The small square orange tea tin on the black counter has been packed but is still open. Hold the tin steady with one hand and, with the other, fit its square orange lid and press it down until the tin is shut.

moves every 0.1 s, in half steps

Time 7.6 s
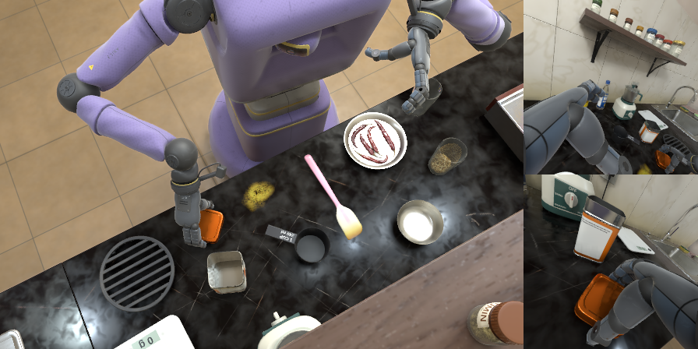C570 R462761316522597494476499403081t517492605i526589606m507589606e392719383 L556686366423551461459507591083t517531590i526387592m507387592e631719421

Rt501525502i500477501m500488502
Rt501540499i500467498m500482501
R501498505i500467497m500482500
R504490509t501542499i500462494m500476499
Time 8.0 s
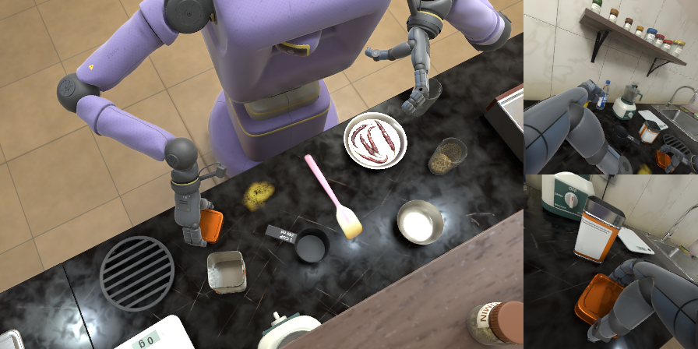C570 R462761317522597494476499403075t517496606i526587607m507587607e392719383 L556686365423551461459507591083t517531590i526387592m507387592e631719421

R511476521503494499500
R520460533501490498500i500464494m500478499
R533454545500486500500t502545499m500480499
R547458551500480500500
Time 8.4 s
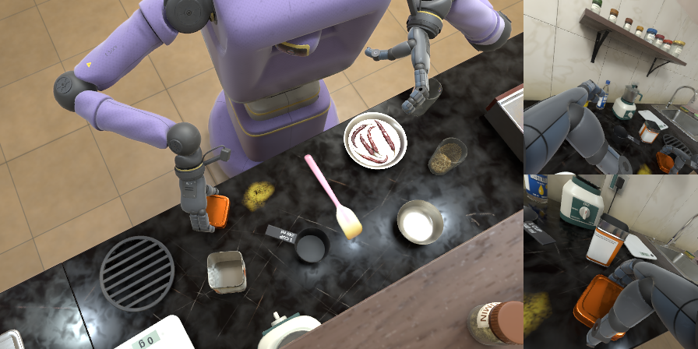C570 R467753324522597497485500401076t516493605i526584607m507584607e392717383 L556686366423551461459507591083t517531590i526387592m507387592e631719421

R565472548500476500500
R576484540500476500500
R586492535500474500500
R589494534500472500500
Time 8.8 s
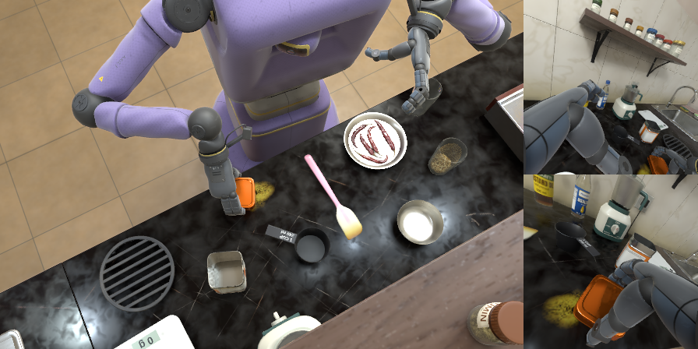C570 R484750333522597501504500400076t516493605i526584607m507584607e400725377 L556686365423551461459507591083t517531590i526387592m507387592e631719421

R588496531500474500500
R588500529500474500500
R584508519500476500500
R577518508500480500500
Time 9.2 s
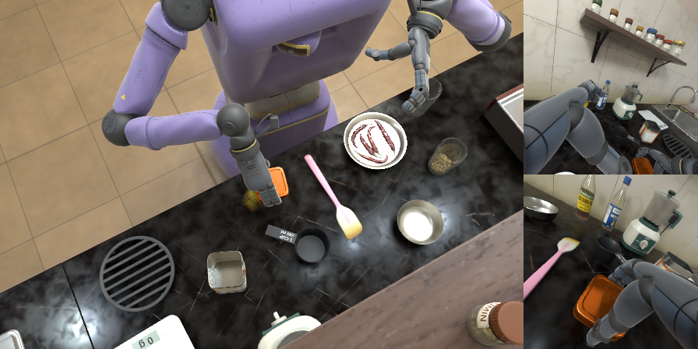C570 R503752338522598505523500403076t516493605i526584607m507584607e414733369 L556686366423551461459507591083t517531590i526387592m507387592e631719421

R565528497500484500500
R556536489499488497500
R538534490499492497500
R519526495500496500500
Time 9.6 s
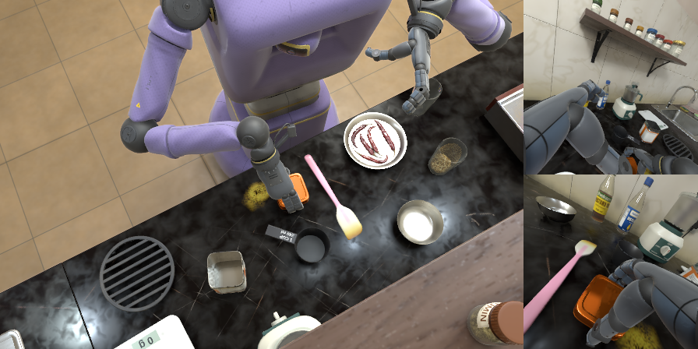C570 R514759336522597507531500405076t516493605i526584607m507584607e424738366 L556686366423551461459507591083t517531590i526387592m507387592e631719421

R507516500500498500500
R502508501
Ri500467495m500482499
hold
hold
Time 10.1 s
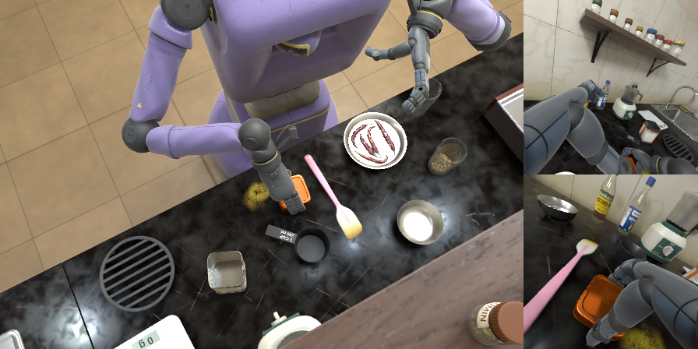C570 R514761336522597506532499405076t516493605i526584607m507584607e424739367 L556686366423551461459507591083t517531590i526387592m507387592e631719421

R499504502502500501500t501523503i500483499m500491500 Lt500494506i500512509m500512509
R499502502t500499500i500499500m500499500 Lt500489509
R499500502t500498499i500502500m500502500 Lt500490509i500512509m500512509
R499498502t500497499i500504500m500504500 Lt500492505i500505503m500505503
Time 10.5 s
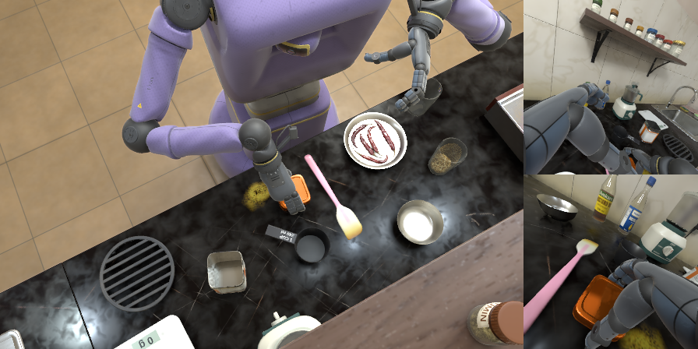C570 R514761336522597506532499405081t517489604i526585606m507585606e425739367 L556686366423551461459507591083t517521598i526399601m507399601e631719421

R496490502t500494497i500512497m500513497 Lt500496503i500503502m500503502
R495480501t498489494i500516495m500516495 Lt500500501i500504501m500502501
R491462499t500493496i500511496m500512496e501490494 L495502501501500498500t500494502i500513503m500507502
R484446495501500498500t500497498i500504498m500504498 L490510497501500494500t500503498i500500501m500500501
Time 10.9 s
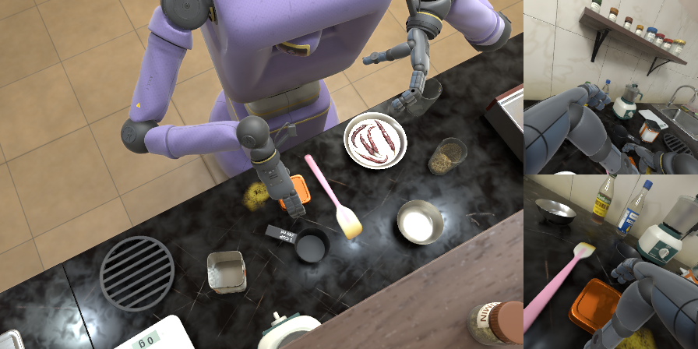C570 R513755335522597507532500405083t516480600i526600602m507600602e424738366 L555687365424552461459507591083t517517601i526406604m507406604e630719421

R478432489501502494500t502501500 L481524489503500490500t500499500i500498500m500498500
R470424480502504489500t502501500 L472538481506502485500i500495499m500495499
R464420471502504485500t502500500 L464552474510502480500t501500500
R459422464504504481500t499500500 L459560471512502477500t501500500
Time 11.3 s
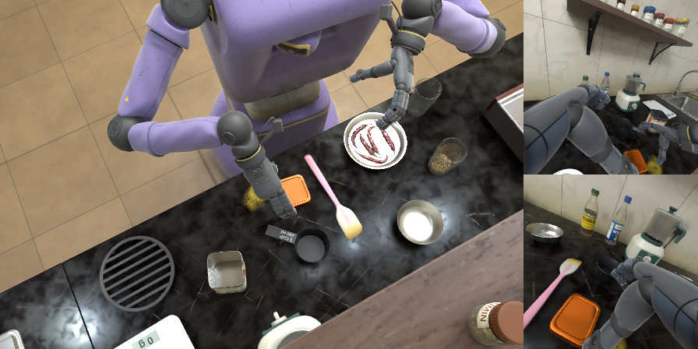C570 R506739330531595508529499404083t518482600i526599602m507599602e419731364 L549697360430563466461507592083t517518600i526401603m507401603e627719417

R451432457505506480500t499500500 L456562469512502477500t500501500
R445442451503508479500e460480516 L456564469512500477500t499500500
R437458446504508477500e458488524 L456564469513500475500
R431472440504508477500 L456562469513502475500
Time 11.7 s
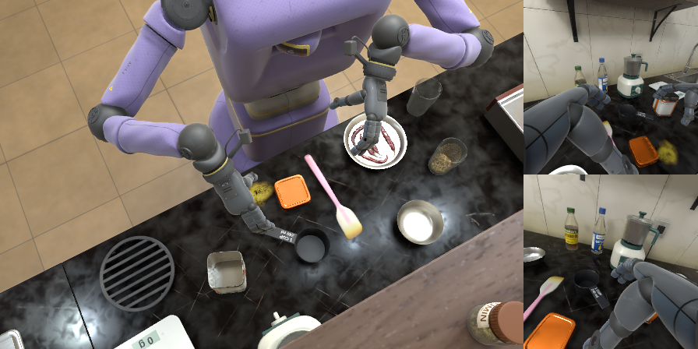C570 R494728318547588510523498403083t517482600i526599602m507599602e410725368 L540712353443578473463505593083t517518601i526401603m507401603e618719409

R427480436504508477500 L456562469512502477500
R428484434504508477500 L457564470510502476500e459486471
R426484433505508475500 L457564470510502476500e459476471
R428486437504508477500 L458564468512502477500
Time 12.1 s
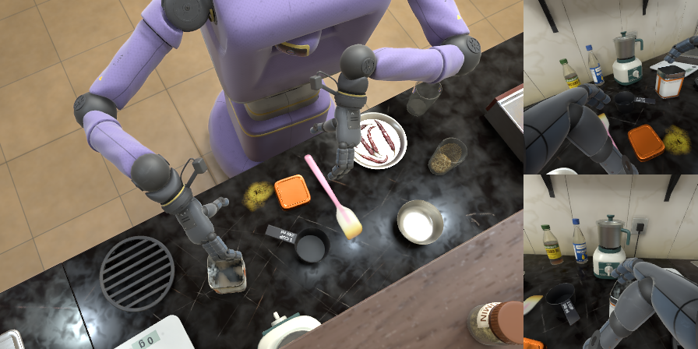C570 R478724302562578510517499402083t517482600i526599602m507599602e402723373 L530727345458589481465503594083t517518600i526401603m507401603e608715402

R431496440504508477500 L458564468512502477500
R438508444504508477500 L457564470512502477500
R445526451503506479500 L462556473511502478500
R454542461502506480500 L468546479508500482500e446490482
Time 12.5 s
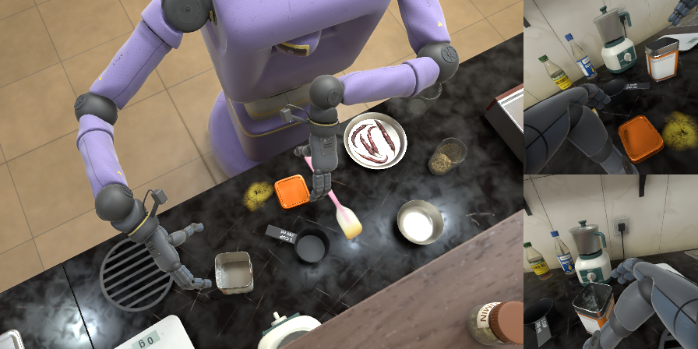C570 R465728290575565509512500401083t517482600i526599602m507599602e402725375 L522741339474596490467500594083t517518600i526401603m507401603e595714397

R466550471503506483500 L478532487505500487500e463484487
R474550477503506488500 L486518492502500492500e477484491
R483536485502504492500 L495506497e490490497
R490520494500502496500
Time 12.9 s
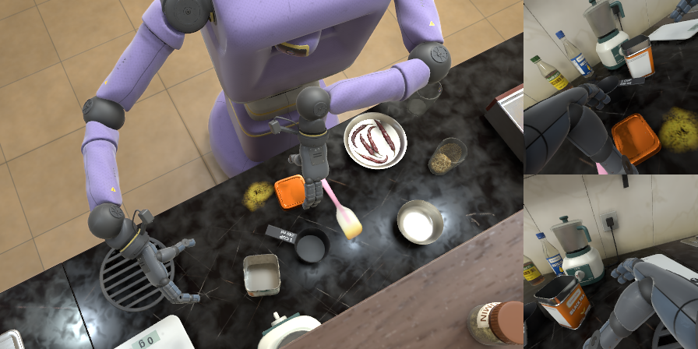C570 R460738285581558508509501400083t517482600i526599602m507599602e404730376 L519745337479597492467500594083t517518600i526401603m507401603e589711395

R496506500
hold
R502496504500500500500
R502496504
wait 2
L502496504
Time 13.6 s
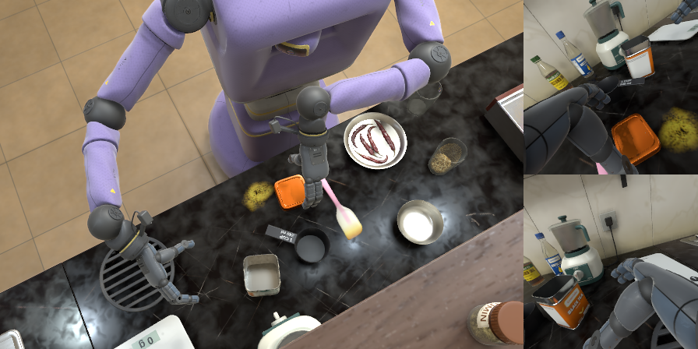C570 R459739285581558507509501400083t517482600i526599602m507599602e404731376 L519745337479597492467500594083t517518600i526401603m507401603e589711395

hold
L502496504
hold
L501496503
hold
R508498502 L501500503
R521500501 L499508502e498498499
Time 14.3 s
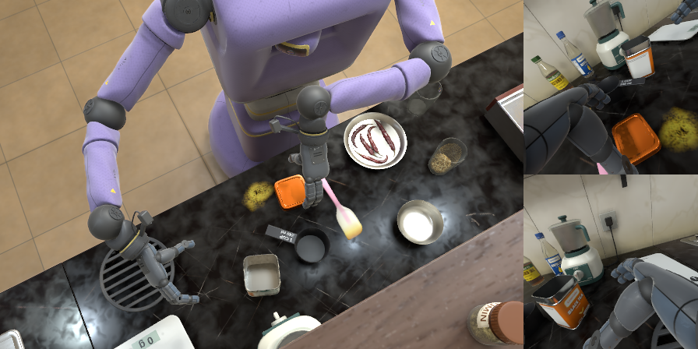C570 R460739285581558507509501400083t517482600i526599602m507599602e405731376 L519745337479597492467500594083t517518600i526401603m507401603e590711395

R540504498 L497522501e498494499
R563508496 L493534500500502500500e494500499
R575512496498500499500 L493542500
R577518499 L491546499
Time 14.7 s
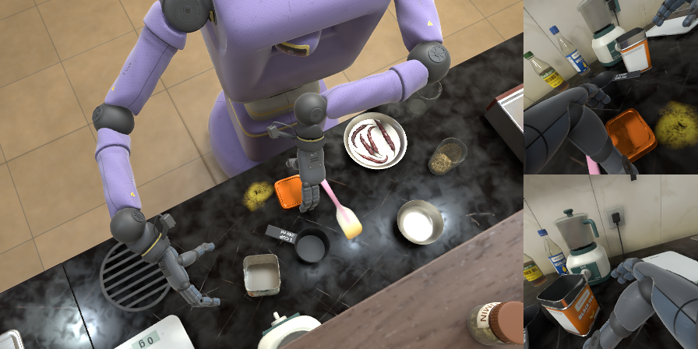C570 R472741283581558507509500400083t517482600i526599602m507599602e410734373 L518752336479597493468500595083t517518600i526401603m507401603e589711394

R572522503e543526486 L491542499
R566524507 L495532501
R557522506 L497522501
R545518506 L497512501
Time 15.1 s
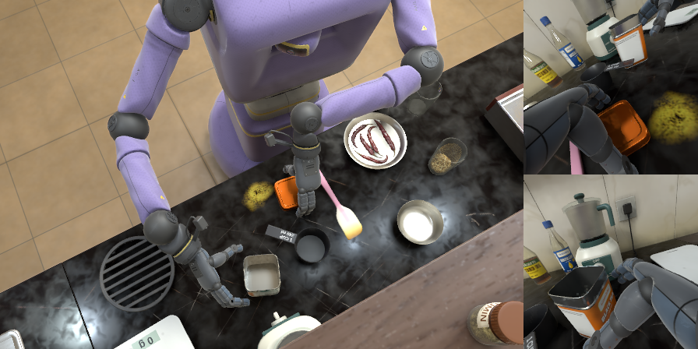C570 R487747284582557507509500400083t517482600i526599602m507599602e417739371 L516760336479597493468500595083t517518600i526401603m507401603e587715395

R532514505 L499504502
R520506505
R510500503500500500500
hold
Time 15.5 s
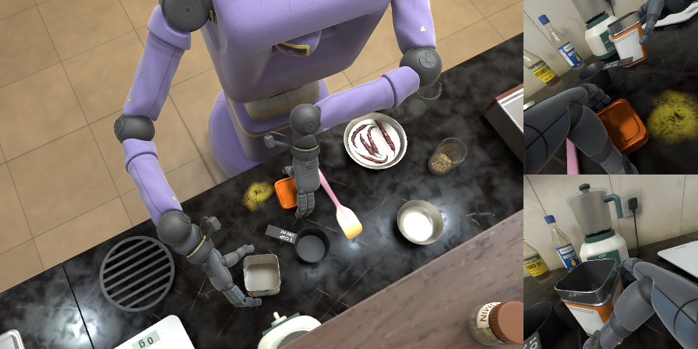C570 R492749284582557507509500400083t517482600i526599602m507599602e420740370 L516761336479597493467500595083t517518600i526401603m507401603e586716395

R501498503
hold
hold
Rt500510505i500489504m500489504 Lt500489505i500512504m500512504
Rt500511505
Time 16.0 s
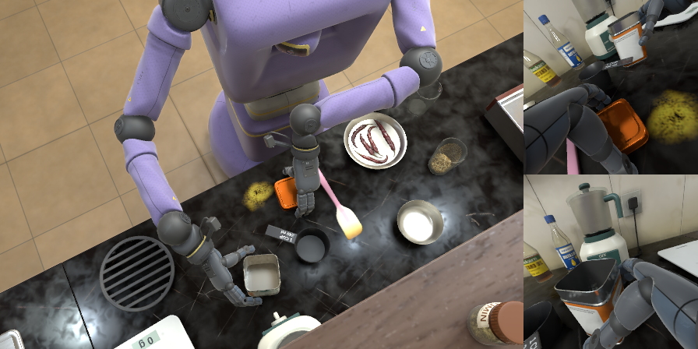C570 R492750284582557507509500400083t517485602i526594604m507594604e420740370 L516761336479597492467500595083t516514603i526405605m507405605e586716395

Ri500489503m500489503 Lt500489504i500512503m500512503
Rt500510502i500491501m500491501 Lt500489502i500510501m500510501
Li500506501m500506501
Ri500499500m500494500 Lt500505499i500502501m500502501
